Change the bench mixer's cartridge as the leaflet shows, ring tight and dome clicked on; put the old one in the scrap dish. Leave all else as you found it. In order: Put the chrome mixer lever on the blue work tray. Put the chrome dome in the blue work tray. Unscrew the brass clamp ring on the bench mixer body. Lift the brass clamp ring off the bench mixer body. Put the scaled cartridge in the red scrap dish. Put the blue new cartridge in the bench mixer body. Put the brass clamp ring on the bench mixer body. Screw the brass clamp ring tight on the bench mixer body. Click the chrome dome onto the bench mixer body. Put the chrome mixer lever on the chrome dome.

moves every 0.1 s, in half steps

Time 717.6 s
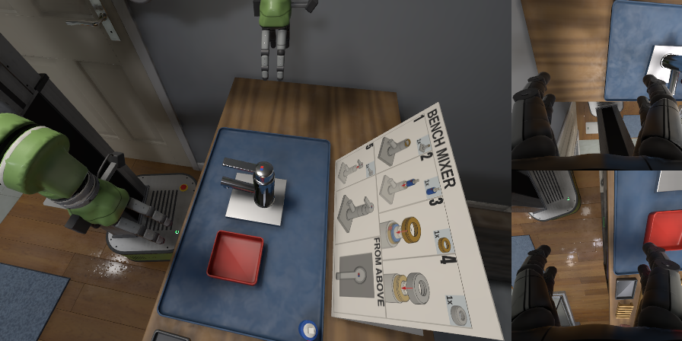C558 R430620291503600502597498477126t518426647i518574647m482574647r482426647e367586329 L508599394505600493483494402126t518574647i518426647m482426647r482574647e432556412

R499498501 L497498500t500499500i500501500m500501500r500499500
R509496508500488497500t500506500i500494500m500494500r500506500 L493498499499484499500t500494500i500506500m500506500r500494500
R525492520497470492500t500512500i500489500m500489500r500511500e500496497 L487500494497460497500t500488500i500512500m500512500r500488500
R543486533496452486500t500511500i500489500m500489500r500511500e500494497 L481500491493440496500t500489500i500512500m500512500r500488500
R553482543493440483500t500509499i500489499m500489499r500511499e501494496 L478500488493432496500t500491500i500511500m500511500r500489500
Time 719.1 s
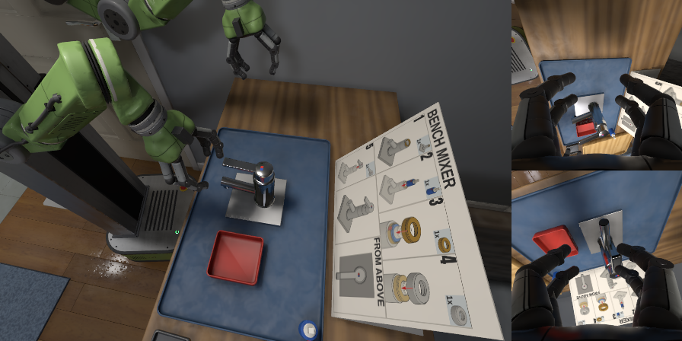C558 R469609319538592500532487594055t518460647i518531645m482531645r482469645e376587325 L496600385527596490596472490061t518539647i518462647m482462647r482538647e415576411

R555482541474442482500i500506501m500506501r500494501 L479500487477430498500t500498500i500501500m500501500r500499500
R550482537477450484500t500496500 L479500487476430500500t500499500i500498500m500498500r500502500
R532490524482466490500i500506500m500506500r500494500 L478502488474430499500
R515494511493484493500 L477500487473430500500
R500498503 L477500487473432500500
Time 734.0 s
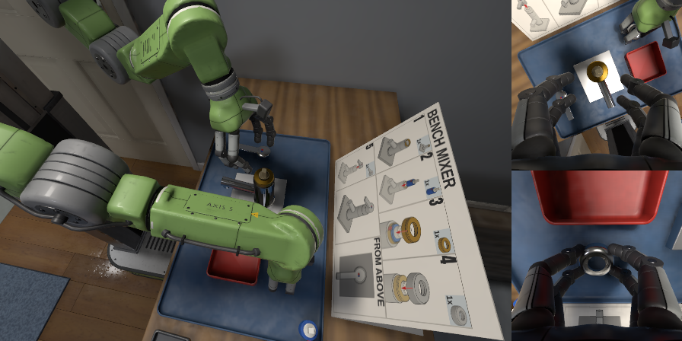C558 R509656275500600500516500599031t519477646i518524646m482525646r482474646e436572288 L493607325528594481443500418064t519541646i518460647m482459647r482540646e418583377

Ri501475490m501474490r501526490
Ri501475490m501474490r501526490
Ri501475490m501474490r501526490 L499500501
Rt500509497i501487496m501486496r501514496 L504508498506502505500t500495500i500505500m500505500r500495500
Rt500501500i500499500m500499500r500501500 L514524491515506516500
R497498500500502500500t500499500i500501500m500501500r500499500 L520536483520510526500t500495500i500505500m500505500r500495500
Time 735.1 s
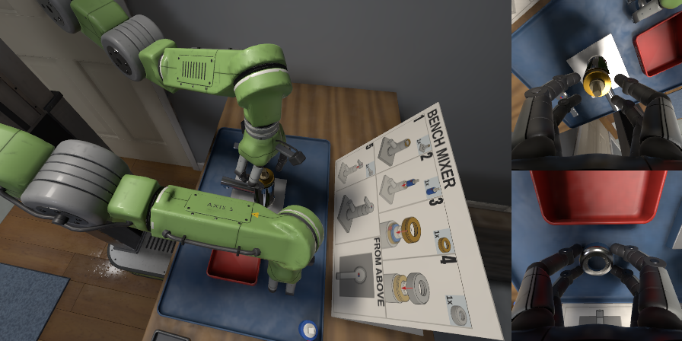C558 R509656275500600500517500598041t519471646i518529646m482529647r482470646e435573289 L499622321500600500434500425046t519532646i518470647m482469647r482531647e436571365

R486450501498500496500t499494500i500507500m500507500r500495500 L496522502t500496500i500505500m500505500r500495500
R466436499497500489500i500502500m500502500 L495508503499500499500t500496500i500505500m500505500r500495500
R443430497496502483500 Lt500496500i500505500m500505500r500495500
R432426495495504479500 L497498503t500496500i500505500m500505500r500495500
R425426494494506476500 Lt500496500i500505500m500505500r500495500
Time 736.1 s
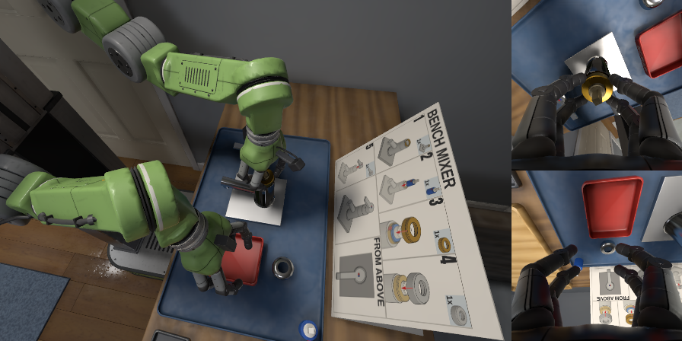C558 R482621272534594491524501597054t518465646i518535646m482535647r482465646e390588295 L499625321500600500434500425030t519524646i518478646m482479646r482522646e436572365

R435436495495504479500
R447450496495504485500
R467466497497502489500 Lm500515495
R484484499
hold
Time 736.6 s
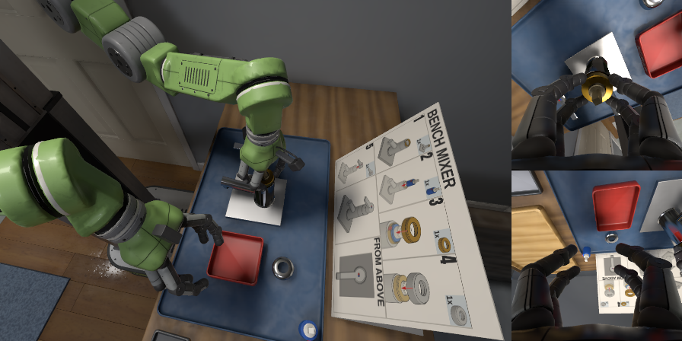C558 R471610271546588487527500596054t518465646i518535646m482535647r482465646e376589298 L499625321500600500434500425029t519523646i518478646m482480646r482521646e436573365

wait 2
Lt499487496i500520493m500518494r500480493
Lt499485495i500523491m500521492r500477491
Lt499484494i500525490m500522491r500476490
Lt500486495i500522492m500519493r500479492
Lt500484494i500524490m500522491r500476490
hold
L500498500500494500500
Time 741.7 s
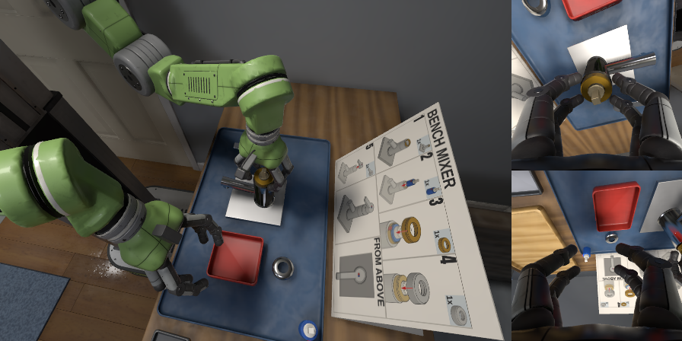C558 R471610271545588487527500596054t518465646i518535646m482535647r482465646e377589298 L499625321500600500417500556042t519529646i518471647m482471646r482529646e437581364

L499500501500602500500
L499500501500610500500t500501501
L499498501500612500500
L499496501499612499500
L497498503500612500500
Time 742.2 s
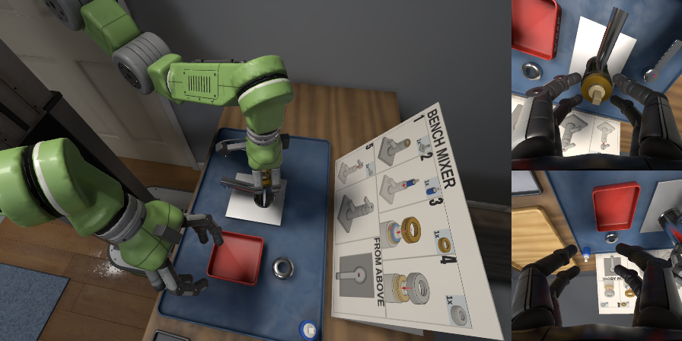C558 R471610271545588487527500596054t518465646i518535646m482535647r482465646e377589298 L499625321500600500498500600043t519530647i518470647m482470646r482530646e437580364

L497498503500612500500
L499498501500612500500
L499500501500612500500
L499498501500614500500
L499498501499612499500
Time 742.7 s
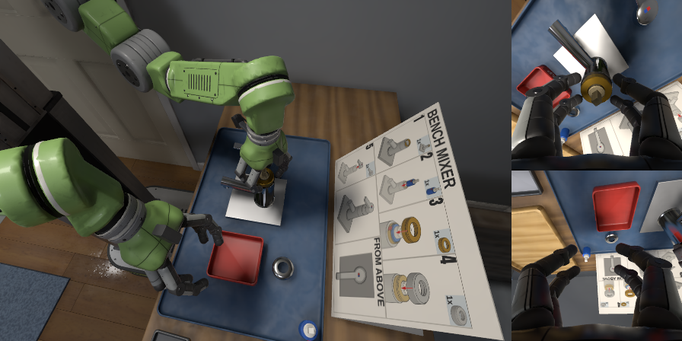C558 R471610271545588487527500596054t518465646i518535646m482535647r482465646e377589298 L499625321499600500583501556043t519530647i518470647m482470646r482530646e437578364

L497498503499612499500
L497500503500612500500
L499498501501612499500e500496500
L499498501500612500500
L499498501500612500500
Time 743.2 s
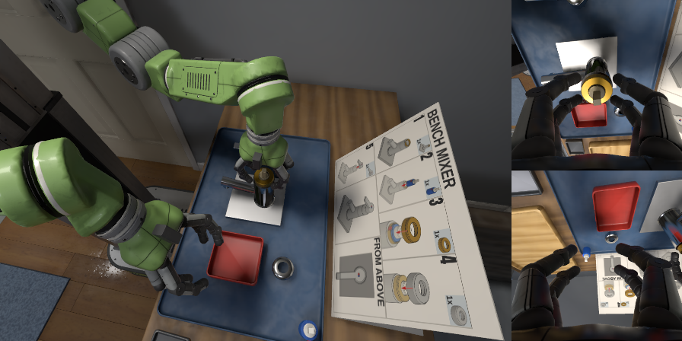C558 R471610271545588487527500596054t518465646i518535646m482535647r482465646e377589298 L499625321500600500596500470043t519530647i518470647m482470646r482530646e437577364

L499498501500612500500
L496498502499612499500
L497498503499612499500
L497500503500612500500
L499498501500612500500
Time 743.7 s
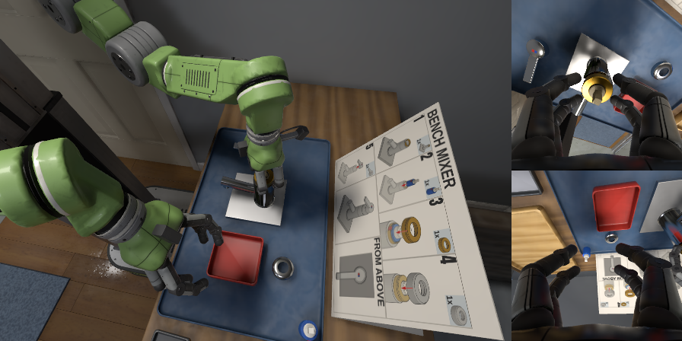C558 R471610271545588487527500596054t518465646i518535646m482535647r482465646e377589298 L499625321500600500518500402043t519530647i518470647m482470646r482530646e436574365

L499498501500612500500
L499498501500612500500
L497498503500606500500e499496501
Re501496499 L497498503500568500500
L499498501500528500500
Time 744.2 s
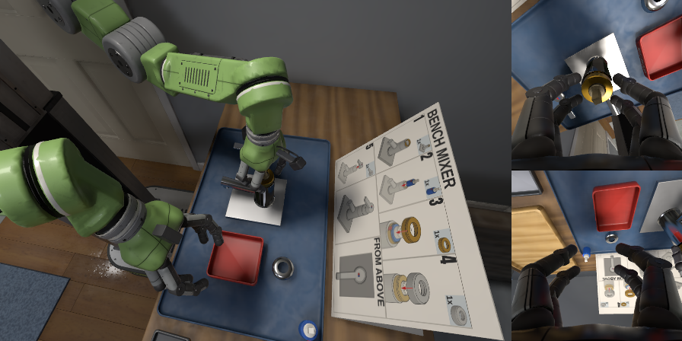C558 R471610271545588487527500596054t518465646i518535646m482535647r482465646e377589298 L499625321500600501437500422043t519530647i518470647m482470646r482530646e436572365

L499498501
hold
Lt500496500i500503500m500503500r500498500
L499498501499500499500t500494500i500505500m500505500r500495500
L497500500497500500500i500505500
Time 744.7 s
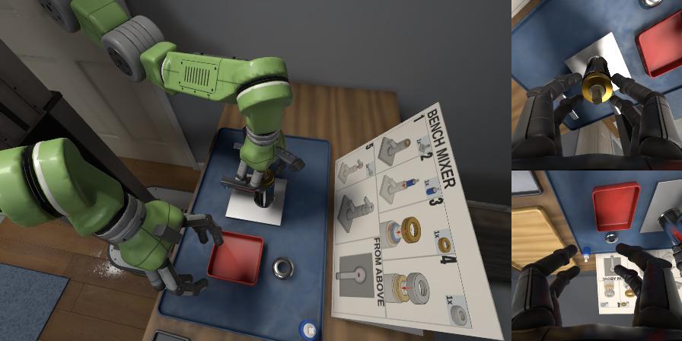C558 R471610271545588487527500596054t518465646i518535646m482535647r482465646e376589298 L499625321500600501433500426038t519527647i518472647m482472646r482528646e436572365

Lt500494500i500505500m500505500r500496500
Lt500494500i500505500m500505500r500496500
L499498501t500499499i500502500m500505500r500496500
L499498501499498499500t500500499i500500499m500499500r500496500
L499498501499492499500t500496499i500503499m500502499r500499500
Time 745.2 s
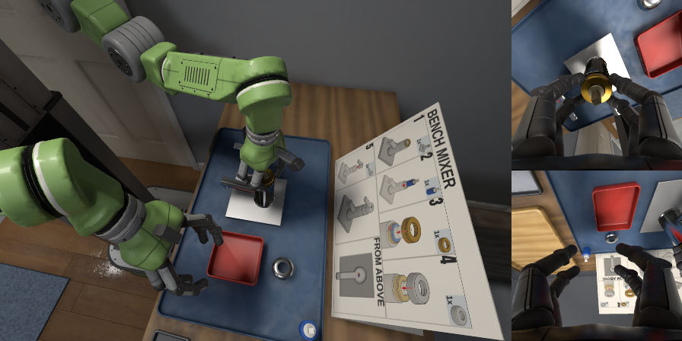C558 R471610271545588487527500596054t518465646i518535646m482535647r482465646e376589298 L499625321500600499434499425032t519524647i518475647m482475647r482523647e436572365

L499498501500482500500t500489497i500512496m500511496r500491497
L499498501500462500500t500484495i500519494m500520493r500483494
L499498501500444500500i500519494r500483494
L497498503500420500500
L497498503500400500500m500518494
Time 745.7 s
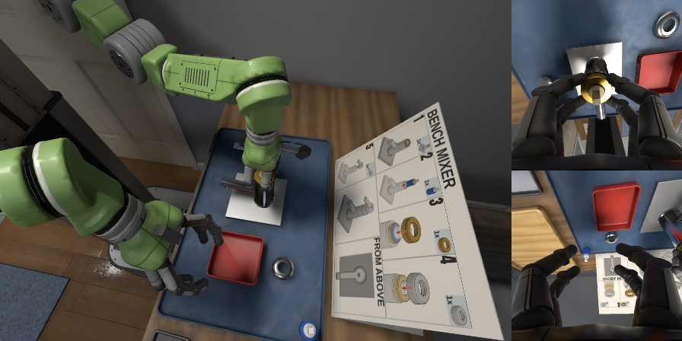C558 R471610271545588487527500596054t518465646i518535646m482535647r482465646e376589298 L499625321500600499477499403026t519521646i518478646m482478646r482521646e436574365

L499498501500390500500t499486495i500519493m500519493r500482493
L499498501500388500500t499484494i500521492m500521492r500480492
L497496503500388500500t499483493i500523491m500524491r500477491
L497498503500388500500i500524491
L499498501500388500500t499482493
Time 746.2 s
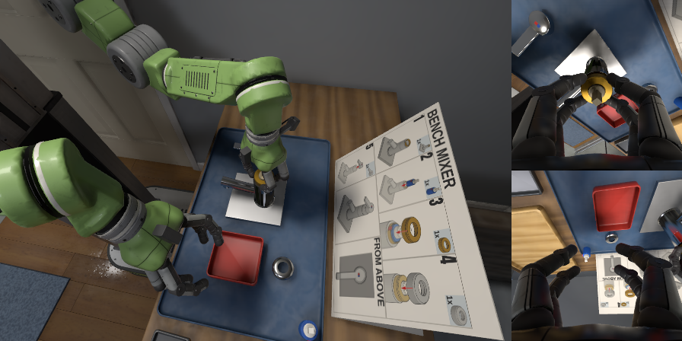C558 R471610271545588487527500596054t518465646i518535646m482535647r482465646e376589298 L499625321501600500568499427025t519520646i518479646m482479646r482521646e436576365

L497496500500388500500
L497496500500388500500
L499498501500388500500
L499496501500388500500
L497496503500388500500
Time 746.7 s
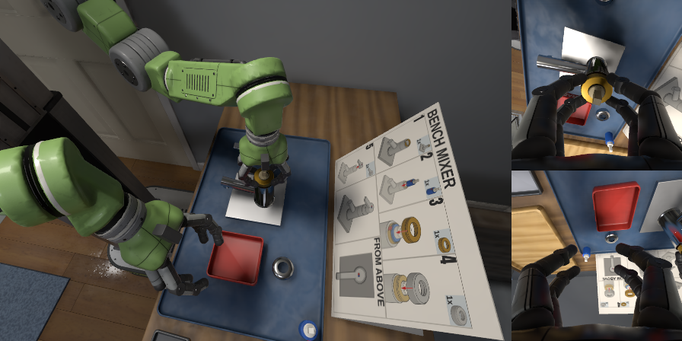C558 R471610271545588487527500596054t518465646i518535646m482535647r482465646e376589298 L499625321500600501598499518025t520520646i518479646m482479646r482521646e436578364

L497498503500388500500
L499498501500388500500
L496496502500388500500
L496496502500388500500
L499498501500388500500
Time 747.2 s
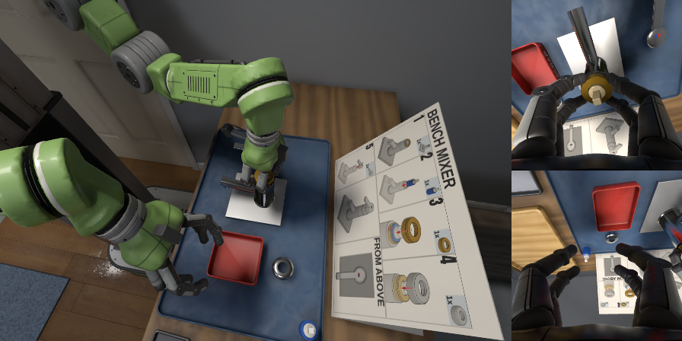C558 R472610271545588487527500596054t518465646i518535646m482535647r482465646e376589298 L499625321500600501539499592025t520520646i518479646m482479646r482521646e437579364

L499498501500388500500
L497496503499388499500
L497496503499388499500
L499498501500388500500
L497498500500388500500
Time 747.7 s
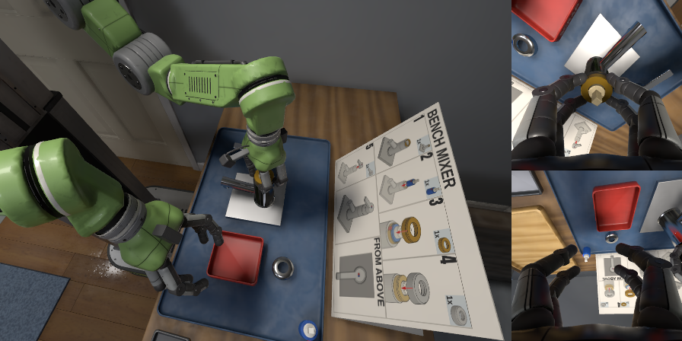C558 R471610271545588487527500596054t518465646i518535646m482535647r482465646e376589298 L499625321499600501444499583025t520520646i518479646m482479646r482521646e437580364

L497496500500388500500
L499498501499396499500
L499498501500432500500
L497496503500472500500
Lt498484494i501523491m501524491r501477491
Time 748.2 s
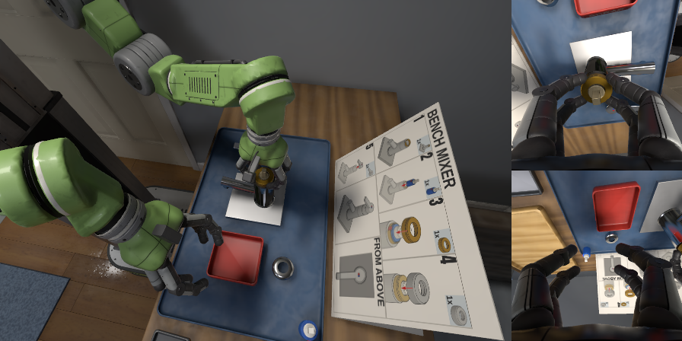C558 R471610271545588487527500596054t518465646i518535646m482535647r482465646e376589298 L499625321499600500407499537025t520520646i518479646m482479646r482521646e438580364

Li501524491m501524491r501477491
Li501523491m501524491r501477491
Li501523491m501524491r501477491
Li501524491m501524491r501477491
Li501524491m501524490r501477490
Li501524491m501524490r501477490
Li501524491m501524491r501477491
Li501524491m501524491r501477491
Li501524491m501524491r501477491
L497496503t499492497i501512496m501513496r501488496
Lt500501500i500501500m500501500r500499500
Li500499500m500499500r500501500
Lt500501500i500499500m500499500r500501500
L497496503500504500500t500501500i500499500m500499500r500501500
L499498501500506500500t500502500i500498500m500498500r500502500
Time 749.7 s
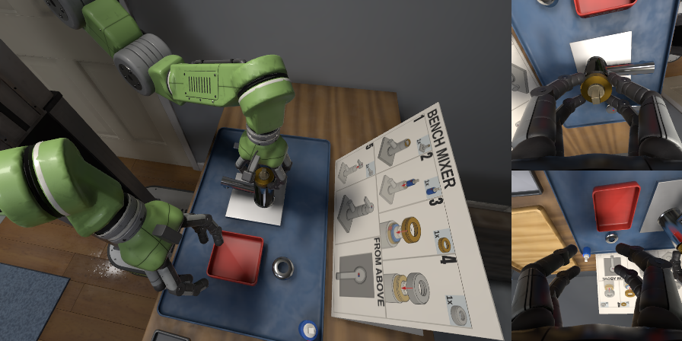C558 R471610271545588487527500596054t518465646i518535646m482535647r482465646e376589298 L499624321499600500407499538031t520522647i518476647m482476647r482523646e437580364

L499498501500520500500t499508500i500494500m500494500r500507500
L499498501500544500500t499508500i500493500m500493500r500508500
L497498503500572500500i500496500m500496500r500505500
L497500503500594500500t500501500i500499500m500499500r500501500
L497500503500606500500t500499500
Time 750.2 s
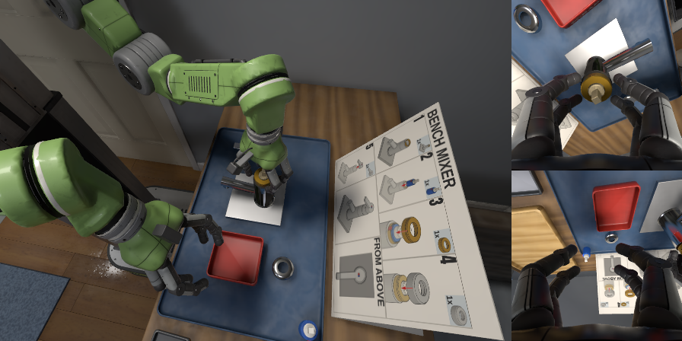C558 R471610271545588487527500596054t518465646i518535646m482535647r482465646e376589298 L499624321500600500435499576045t519531647i518470647m482470647r482530646e437580364

L496500502500610500500
L497496500500612500500
L499498501500612500500
L499498501500612500500
L499498501500612500500
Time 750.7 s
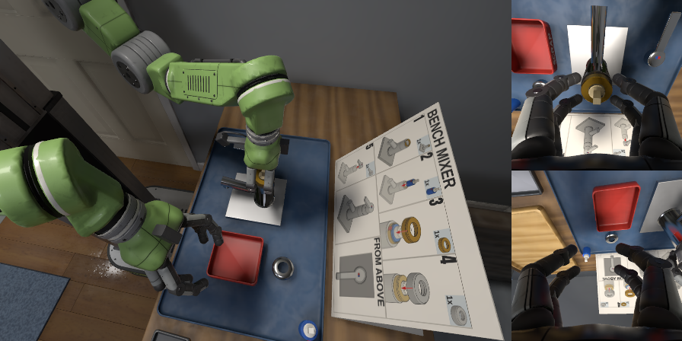C558 R471610271545588487527500596054t518465646i518535646m482535647r482465646e376589298 L499624321500600501527499596043t519530647i518470647m482470647r482530646e437579364

L499498501500612500500
L497500503500612500500
L497498503500614500500
L497498503500612500500e499498501
L499498501500612500500
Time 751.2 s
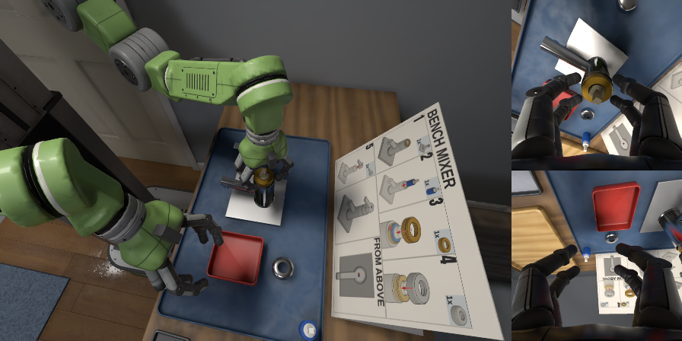C558 R471610271545588487527500596054t518465646i518535646m482535647r482465646e377589298 L499624321500600501596500529043t519530647i518470647m482470647r482530646e437578364

L499498501500612500500
L499498501500612500500
L497500503500612500500
L497498503499612499500
L497498503499612499500
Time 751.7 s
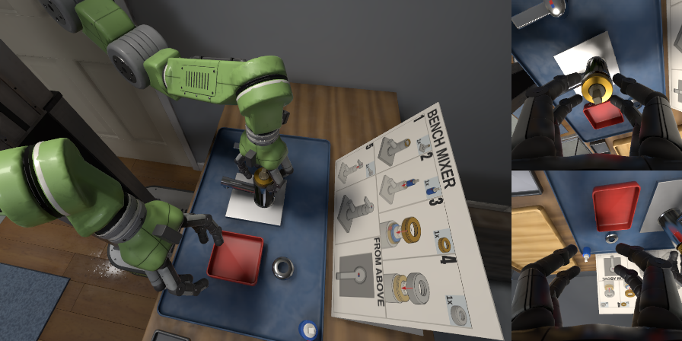C558 R471610271545588487527500596054t518465646i518535646m482535647r482465646e377589298 L499624321500600500577500436043t519530647i518470647m482470647r482530646e436576364

L499498501500612500500
L499498501500612500500
L499500501500612500500
L497500503500612500500e497496503
L499498501499612499500
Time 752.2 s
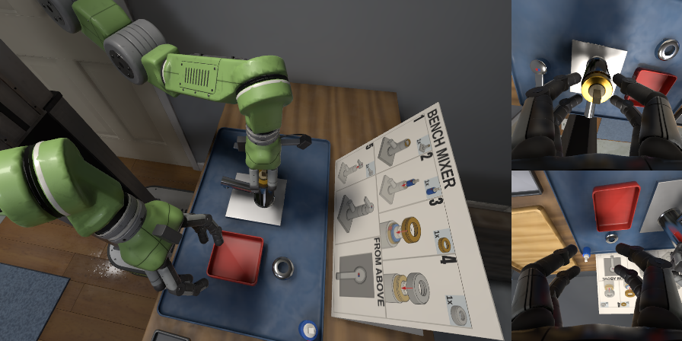C558 R471610271545588487527500596054t518465646i518535646m482535647r482465646e377589298 L499624321500600500488500401043t519530647i518470647m482470647r482530646e436574365

L499496501499612499500
L497498503500588500500
L497498503500546500500
hold
hold
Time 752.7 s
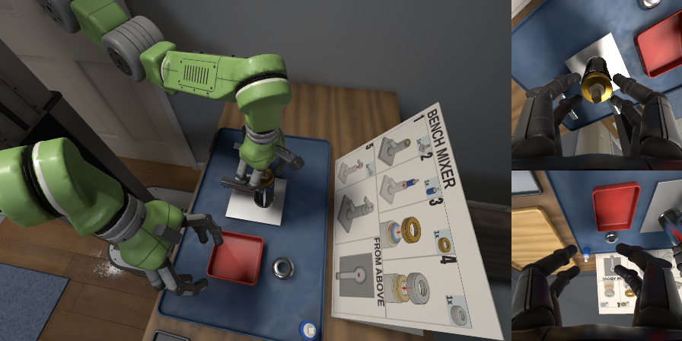C558 R471610271545588487527500596054t518465646i518535646m482535647r482465646e377589298 L499624321500600499433500426043t519530647i518470647m482470647r482530646e436572365

hold
hold
hold
L497500500
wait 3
L500498503t500495500i500505500m500506500r500495500
L500498503501502501500
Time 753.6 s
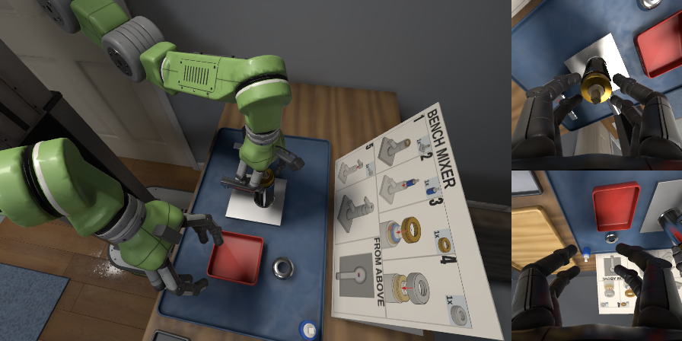C558 R471610271545588487527500596054t518465646i518535646m482535647r482465646e377589298 L499624321500600499434500425042t519529647i518471647m482471647r482529646e436572365

Lt500495500i500505500
Lt500495500i500505500m500506500r500495500
Lt500495500i500505500m500506500
L499498501500498500500t499500500i500506500m500501500r500500501
L499498501500490500500t500496499i500506498m500506498r500495499
